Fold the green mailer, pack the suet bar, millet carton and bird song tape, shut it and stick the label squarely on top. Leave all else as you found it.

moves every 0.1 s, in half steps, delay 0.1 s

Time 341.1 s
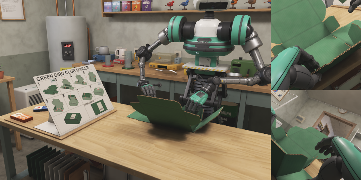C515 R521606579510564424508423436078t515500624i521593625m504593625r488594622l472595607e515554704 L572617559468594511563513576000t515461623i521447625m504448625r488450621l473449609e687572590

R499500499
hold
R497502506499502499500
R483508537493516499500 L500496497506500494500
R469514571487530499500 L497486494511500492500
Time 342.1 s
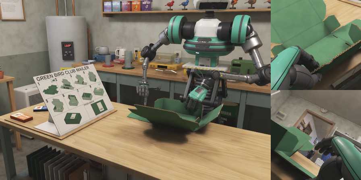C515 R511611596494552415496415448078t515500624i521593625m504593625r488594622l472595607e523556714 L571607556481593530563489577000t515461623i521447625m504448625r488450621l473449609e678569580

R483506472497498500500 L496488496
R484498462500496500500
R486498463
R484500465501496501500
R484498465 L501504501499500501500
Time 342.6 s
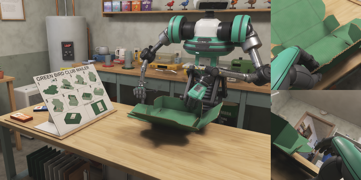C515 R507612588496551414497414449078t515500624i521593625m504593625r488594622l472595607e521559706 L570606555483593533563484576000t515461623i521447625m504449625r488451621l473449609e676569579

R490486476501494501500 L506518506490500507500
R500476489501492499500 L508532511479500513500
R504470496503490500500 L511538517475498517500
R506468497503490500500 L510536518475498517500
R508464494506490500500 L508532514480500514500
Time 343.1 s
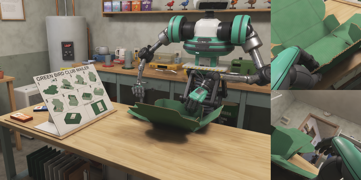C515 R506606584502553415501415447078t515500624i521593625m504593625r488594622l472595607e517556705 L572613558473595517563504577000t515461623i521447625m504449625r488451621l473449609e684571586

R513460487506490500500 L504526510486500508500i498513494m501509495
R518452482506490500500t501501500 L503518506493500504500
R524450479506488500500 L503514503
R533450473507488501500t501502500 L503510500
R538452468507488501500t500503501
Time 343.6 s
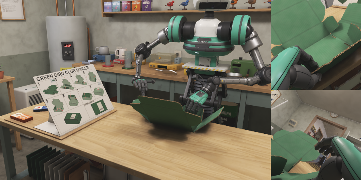C515 R512595579510558419507418443079t515499624i521593625m504593625r488594622l472595607e512549705 L572617559468594510563513576000t515461624i519447624m504449624r488451621l473449609e687572590

R542456466508488503500 L503508500
R547462465510486501500
R550468462508486500500t501503500
R552474459507488501500t501503500
R554484460507488501500
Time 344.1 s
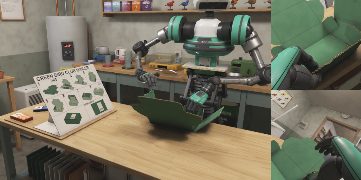C515 R524586570518564425515423438078t515500624i521593625m504593625r488594622l472595607e507546698 L572617559468594510563513576000t515461624i519447624m504449624r488451621l473449609e687572590

R554490460507488501500
R547496465507490501500
R542500469506490503500
R538504473504492501500
R534504475504492501500
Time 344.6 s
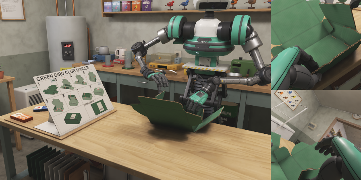C515 R536585561523569431522427435077t515501624i521593625m504593625r488594622l472595607e505546688 L572617559468594510563513576000t515461624i519447624m504449624r488451621l473449609e687572590

R521504484 Lt499477490i501513494r500501500
hold
Rt502502500
hold
R501500499
hold
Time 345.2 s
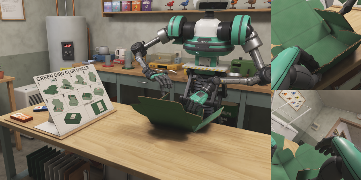C515 R539586560524570432524428435077t514501624i521593625m504593625r488594622l472595607e504546685 L572617559468594510563513576000t515461624i521447624m504449624r488451621l473449609e687572590

R497500500t503501501
R480496514497506497500
R460494528494510497500 L503506500
R450498535493512499500t502500500 L503504500
R448500535492512497500t502499500
R449506537492512497500t501499500 L500502500
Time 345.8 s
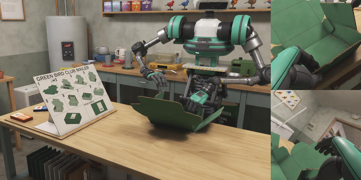C515 R531585565521567428519425436076t516502625i521593625m504593625r488594622l472595607e506546695 L572617559468594510563513576000t515461624i521447624m504449624r488451621l473449609e687572590

R449512537493510499500t501499500
R452518534493510499500t500499500
R455522534493512499500 L500500500
R463528540496512499500t499500500
R473528544497512500500
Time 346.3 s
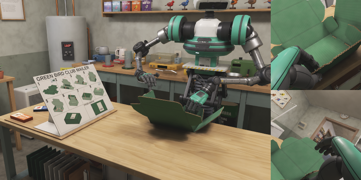C515 R518589575514561422511421440078t516500625i521593625m504593625r488594622l472595607e510547704 L572617559468594511563513576000t515461624i521447624m504449624r488451621l473449609e687572590

R487528552500512500500e516494538 L501498501
R500524554501510499500
R503514534503506500500
R501506513
hold
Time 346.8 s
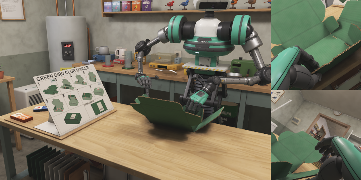C515 R516594586508562422506421439078t516500625i521593625m504593625r488594622l472595607e513545711 L573616559469594511563512576000t515461624i521447624m504449624r488451621l473449609e687572590

hold
hold
Li499512495
R500494503503498500500t499503500i500494501m500496500r500497500l500489502 L497500500499498499500t499486494i500507497m500505497
R503478508511488503500t499508500i500493501m500490500r500491500 L496500501499496493500t500498499i500501499m500501499r500501500
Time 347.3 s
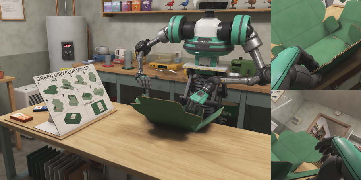C515 R516594586509562422507422438076t515501625i521592625m504592625r488593622l473592608e512545711 L572616559469594510563512577000t515461624i520447625m504449624r488451621l473449609e686572590

R503464514520480506500t500510500i500494500m500489500r500489500 L492500503499492490500t500501500i500499500m500499500r500499500l500499500
R501460518524476507500t500508500i500497500m500495500r500496500 L492500503497490489500t500501500i500499500m500498500r500498500l500498500
R501460518524476507500t500502500i500496500m500497500r500497500 L492500503497490489500t500501500i500498500m500498500r500497500l500497500e475510500
R501458518524478507500t500502500i500496500m500499500 L493500501497490489500t500502500i500497500m500497500r500497500l500497500
R500460514524478507500t500503500i500498500m500498500 L492500500497492489500t500507500i500492501m500491501r500492500l500490500
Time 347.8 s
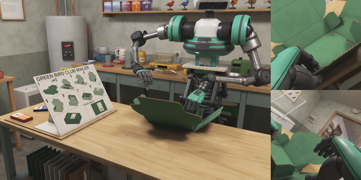C515 R517585591518577439524436427057t515510625i521583626m504582625r488583622l472584609e503524710 L571617559477597506558508581005t515465624i521445624m504446624r487448621l473447609e680575591

R500464503524480507500t500499500m500499500 L493504501499492487500t500509500i500490501m500489501r500486500l500486500
R500470489525482509500t500502500i500498500 L493506501500494489500
R500474472527484510500t501510499i500493500m500497500 L493510501501494490500m500495500l500493500
R497482455528486511500t500500499i500500499m500500499 L496516499504496490500
R496492434530492513500t500498500i500502500m500501500 L496520499507498493500r500499500
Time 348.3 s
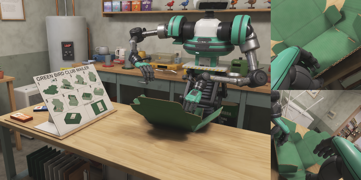C515 R517578587519590461541457420047t516517624i521578625m504580625r488583622l472584609e500522704 L569619560487599506553502585024t515473624i521435625m504434625r487434621l473432609e673577592

R494498415528494514500 L497520497508500494500t500499500
R494500407528496517500 L499518499508500494500
R497506409525492520500 L500516497510500493500
R502516419520482520500 L500512497511500492500
R506528429513468521500 L499514496517500489500t500500501m500498501
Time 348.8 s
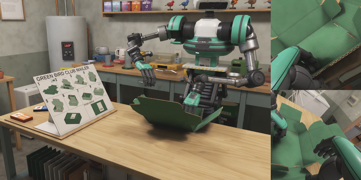C515 R515580566508599485552483416054t515512625i521582626m504581625r488583622l472584609e498530675 L569622559492599514553492585024t515473624i521435625m504435624r487434621l473432609e670577590

R509540441506454523500 L499512496521500487500t500496499i500502499m500499501r500505501l500505500
R511548446500446523500 L500512494524500484500t501491498i500504499m500499501r500504501
R513552451497444523500 L499512496524502484500
R513544459497450520500 L500512497523500486500t500495499
R509524477499472513500 L503510500514500492500t500498500m500498502r500500501l500501500
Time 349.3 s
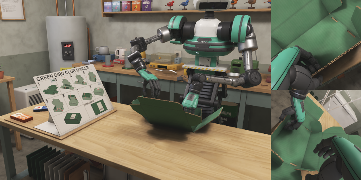C515 R518592553495599487586498448054t515512625i521582626m504581625r488583622l472584609e505535650 L568622558503595531551472581014t516467623i521439624m504437623r488440621l473437609e662575586

Lt500501500m500497502
Lt500502501i500499501
Lt500503501i500498501
R499500499 Lt500502501i500499501r500500501l500501500
Lm500498502r500501500l500502500
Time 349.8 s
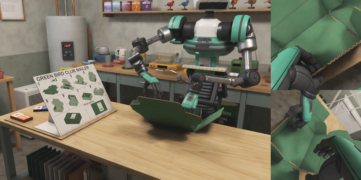C515 R518592552493599487587500451054t515512625i521582626m504581625r488583622l472584609e506535649 L568622558504595532551470581017t515470624i521439625m504437623r488440621l473438609e661575586

L504516504
L504518504
L504520504
hold
hold
R494522494500498500500t500502500i500498500m500498500r500498500l500497500 L504518504507500496500
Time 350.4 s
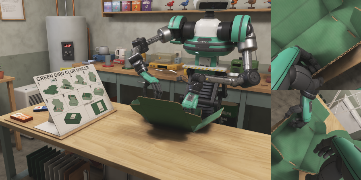C515 R518592552493599487587500451054t515512625i521582626m504581625r488583622l472584609e506535649 L568622558503595532551471581017t515471624i521440625m504438623r488442621l473439609e661575586

R489540489t500507500i500493500m500493500r500493500l500491500 L504518504510500493500
R486550486500496500500t500511500i500488500m500489500r500488500l500494500 L503518503511500492500
R486546486t500507499i500496499m500498499r500494500l500496500 L503518503511500492500t500500501
R489544489500498500500t500500499i500498500m500499500l500497500 L503518503513500493500
R492540492t500502500i500497500m500497500r500498500l500496500 L504518504513500493500t500499500
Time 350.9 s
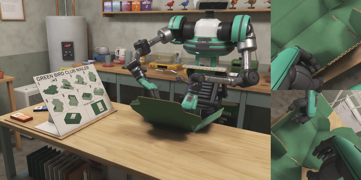C515 R515602550493599487588500453037t515522624i521573625m504574625r488573622l472577609e511538643 L568622557506593537550465579018t515472625i521441625m504439623r488442621l473439609e658574584

R494536492t500509499i500493500m500496500 L504518504510500493500
R497534492t500501500i500498500m500499500l500498500 L503518503510500493500
R499532493t500502500i500498500m500499500 L503518503511500492500
R500530494t500498501i500501500 L503516503511500492500
R499518496i500501500 L504516504
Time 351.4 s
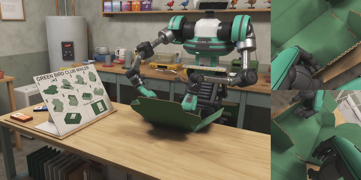C515 R515611548494599487589499453030t515524624i521569625m504571625r488571622l472573609e515541639 L568621557510590543548458577017t515472624i521441625m504440622r488442621l473439609e654573583

hold
R499500499
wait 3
Rt500506500i500495500m500495500r500494500l500495500
hold
Rt500506500i500495500m500495500r500494499l500495500
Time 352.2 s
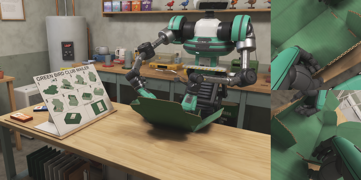C515 R515613548493599487589500453026t515527625i521567626m504568625r488568622l472570609e515542638 L568621557511589544548457576017t515472624i521441625m504440622r488441621l473439609e654573583

Rt500505500i500495500m500495500r500494499l500495500
Rt500505500i500495500m500495500r500494500l500495500
Rt500505500i500494500m500495500l500495500
Rt500505500i500494500m500495500r500495500l500495500
Rt500506500i500494500m500495500r500494500l500495500
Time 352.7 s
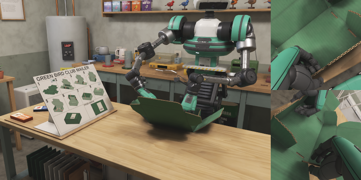C515 R515613548493599487589500453010t515534625i521559626m504560625r488560622l472562609e515542638 L568621557511589544548457576017t515472624i521441625m504440622r488441621l473439609e654573583

Rt500501500i500494500m500495500r500499500l501495500
Rt500500499i500494500m500495500r500500499l501495500
Rt501509497i500496498m500498499r500496498l500498500
Rt502523491i499491495m500496497
Rt504534484i499487492m501493495l501498500
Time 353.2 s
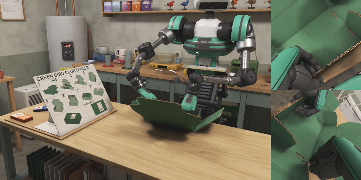C515 R515613548493599486589499454002t515537624i521552625m504556626r487558622l472557609e516542638 L568621557511589544548457576017t515472624i521441625m504440622r488441621l473439609e654573583

Rt505534483i499484492m501491495r501494498l501497499
Rt505532484i498483492m501490495l502496499
Rt505531484
hold
hold
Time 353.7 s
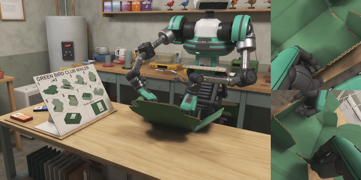C515 R515613548494599486589499454000t514541624i521553625m505556625r487558622l472557610e516542638 L568621557511589544548457576017t515472624i521441625m504440622r488441621l473439609e654573583

R500504503492502506500
R506506508480502511500 L506518506501500499500
R507508513476502513500 L506518506500500500500
R507510513475500511500
R508510511475500511500 L506518506501500499500
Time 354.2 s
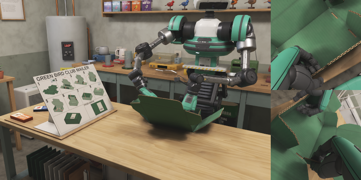C515 R516613549486596474589500454000t515541624i521552625m505555625r488557622l472556609e510544649 L568621557510590542549459577017t515472624i521441625m504440622r488442621l473439609e655573583

R510512510475502511500 L506516506500500500500
R511512508475502511500 L506516508500500500500
R511514508475502511500 L506516506500500500500
R508514508475500511500 L506518506
R507516507475500514500
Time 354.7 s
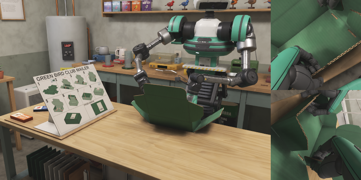C515 R519615551476585454589500454000t515542623i521553625m505555624r488556621l472556609e507547662 L568621557508591540550461578017t515472624i521440625m504440623r488442621l473439609e657574584

R508516506475500514500
R508516506475502511500t505529485i498481491l500498499
R506518506475502511500
R504518504476500513500
R503520503475500514500
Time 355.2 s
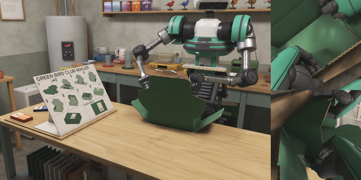C515 R521617553467570436589500454000t516542623i523553625m505554624r488555621l472554609e508551670 L568621557508591540550462578017t515472624i521440625m504440623r488441621l473439609e657574584

R501522501476500513500
R499518499484500507500
L504518504
hold
R494510494
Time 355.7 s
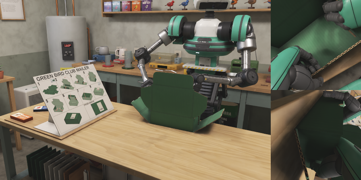C515 R522618553463559428589499454000t517542623i523553625m505554624r488555621l472554608e510555673 L568621557508591540550462578017t515471624i521440625m504439623r488441621l473439609e657574584

hold
hold
L503508506494498503500i500497501m500495503l500499500
Rt503529485i496481490r500498500l501498500 L503496508486496508500t500505500i500492501m500491503r499493501l499493501
Rt503531484i497483492m500493497r500497499l501500500 L500484508482496513500t500514500i500483501m500487502r499481501l499483501
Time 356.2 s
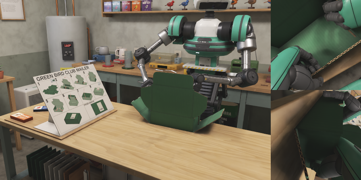C515 R521619553463559428589499454000t516542623i523553625m505554624r488555621l472554609e510555673 L568621558506593536550466580019t515471624i521438625m504437624r488441621l472439609e659575585

L499470504480496514500t500519500i500479500m500483501r500478500l499478501
L503452503479498513500t500515500i500484500m500484500r501485500l501484499
Rt506529484i503480490m500492495r501497499 L511436503482500510500i500491499r501490499l501490498e534494494
L523428494484506510500
L531424480487514510500
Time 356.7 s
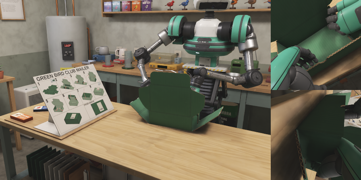C515 R521619553463559428589499454000t515543623i520555625m505555624r488554621l473554609e510555673 L569610559495598519551486585061t515491625i521415625m504415625r488416622l472414610e668574585

Ri498480491m500492496 L538430465490524507500
R501508501499500501500 L544438453490534504500
L550450439490544504500
L554458429490552504500
Rt503528485i499479490r500497499 L558462422490556504500
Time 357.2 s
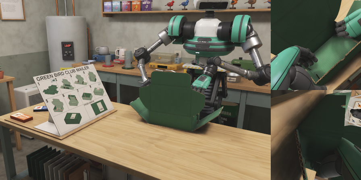C515 R521619553463559428589500454000t516544623i520556626m504555624r488554621l473554609e510555673 L581593547493599510574498567063t515492625i521414625m504415625r488414621l472412609e684564576

L558466419490556504500
L555472425484550507500
R500508500 L552482434480542511500
Ri497481491 L550492442473530518500
L545504449467520524500
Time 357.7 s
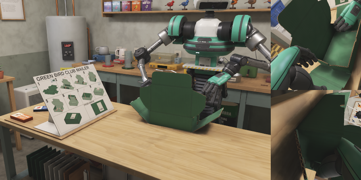C515 R521619553463559428589500454000t517543623i523555626m504555624r488554621l473554609e510555673 L595585528489599499595511528063t515492625i521414625m504415625r488414621l472412609e699552572

Ri499479490 L542518460462510530500
Ri503477489 L537526469459500535500
L531526477462496535500
Ri500479490 L525526480466494531500
L521524479467494527500e506544562
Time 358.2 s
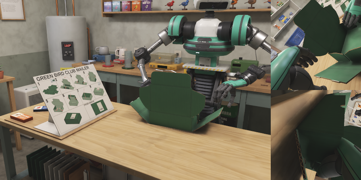C515 R521619553463559428589500454000t516543623i521555626m504555624r488554621l473554609e510555673 L604589518462587468589544514063t515492625i521414625m504415625r488414621l472412609e712549584

L520524477467494527500e472594593
L523526477467494527500e436618614
L523526477467494527500
L525530475462494532500
L525532472458492534500
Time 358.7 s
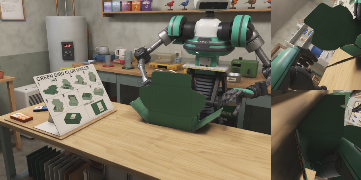C515 R521619553463559428589500454000t516543623i522555626m504555624r488554621l473554609e510555673 L610594512445562444574567502063t515492625i521414625m504415625r488414621l472412609e694575610

L514524483470494524500
L501508493487498510500
hold
hold
Rt502527486i498480491
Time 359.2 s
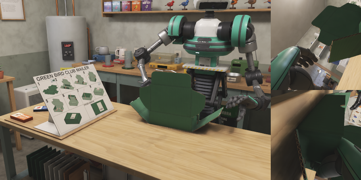C515 R521619553463559428589500454000t516543623i522555626m504555624r488554621l473554609e510555673 L613597509439543433563577492063t515492625i521414625m504415625r488414621l472412609e683580615

hold
L496502499
Ri500478490
hold
hold
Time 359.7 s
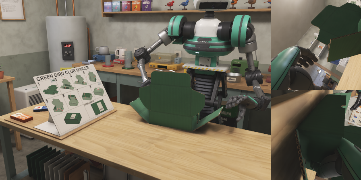C515 R521619553463559428589500454000t516544623i520555626m504555624r488554621l473554609e510555673 L613597509439543433563577492063t515492625i521414625m504415625r488414621l472412609e682580615

hold
L490532496
L482562496499500499500
L473566501
L469548506
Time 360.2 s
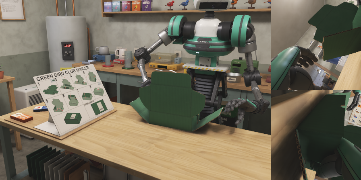C515 R521619553463559428589500454000t516543623i521555626m504555624r488554621l473554609e510555673 L611605508439543433564577491063t515492625i521414625m504415625r488414621l472412609e676582613

L463526511501502499500e484504499
L460508517e493502504
L462488518501504499500e501500507
L462474518503508500500e514496500
L463468517504512499500e521496490
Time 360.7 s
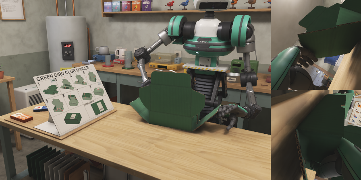C515 R521619553463559428589500454000t516543623i521555626m504555624r488554621l473554609e510555673 L601608512438543435564576490063t515492625i521414625m504415625r488414621l472412609e675582614

L463468514504514499500e520494483
L462470513503520500500
L459474513503526500500
L456482513504530499500
Rt501527486i499479490r500497499 L455484514504530499500
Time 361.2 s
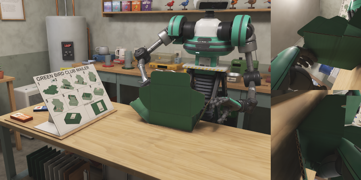C515 R521619553463559428589500454000t516543623i521555626m504555624r488554621l473554609e510555673 L591601517428546448562576482062t515492625i521414625m504415625r488414621l472412609e678580606

L455488514504530499500i501500500
L455492514504528499500
Ri500478489 L456498516503520497500
L460502517501514496500
L463506517500510494500i500499501
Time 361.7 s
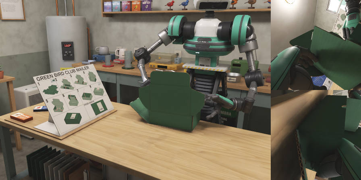C515 R521619553463559428589500454000t516543623i520555626m504555624r487553621l473554609e510555673 L580599521419549467558576471062t515492625i521415625m504415625r488414621l472412609e674578596

Ri499479490 L465508516499506490500e496496487
L466514517494502486500e504496490
L467518516490500482500i501497500
L472526514486500472500
L477526508483500469500
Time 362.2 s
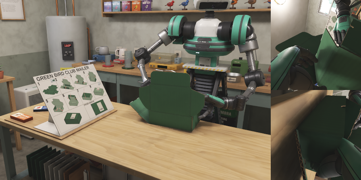C515 R521619553463559428589500454000t516543623i520555626m504554624r487553621l473554609e510555673 L572603525424557467565567465062t515492625i521415626m504415625r488414621l472412609e674577593

L487518504487500479500i501499500
hold
hold
Li501500499
L497502500500500497500t500498500m500503500r500503500l500503500
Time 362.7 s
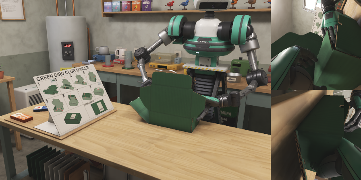C515 R521619553463559428589500454000t516543623i520555626m504555624r487554621l473555609e510554672 L570606526432563463573556461063t515492625i521413626m504415625r488414621l472412609e676576592

L492508500496502490500t500492500i500507500m500508500r500509500l500509500
Rt501526487l499500500 L487512499490502482500t500489500i500513501m500512500r500512500l500512500
L490514499489500477500t500490500i500513501m500505500r500505500l500504500
L494514500487500476500t501503500i500510500m500505500r500504500l500504500
L496516501489502477500t502492499i500502499m500502499l500501500
